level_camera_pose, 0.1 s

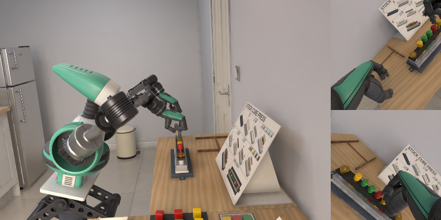R 34 406 1352, 14 99 0, 98 -14 13, 0, tips 21 44 80, 17 47 124, 6 44 74, -10 40 66, -22 38 59. L 3 392 1645, 0 100 0, -96 0 27, 36, tips 15 -21 124, 23 -72 125, 6 -72 125, -10 -40 66, -21 -39 60. Base. Camera 544, -1 21 98, 100 7 0
R508601588514599500598486513000t500500500i500500500m500500500r500500500l500500500 L501598661500600500404500527036t500500500i500500500m500500500r500500500l500500500 B500500500

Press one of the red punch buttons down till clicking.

R508602588i500501501l500500501
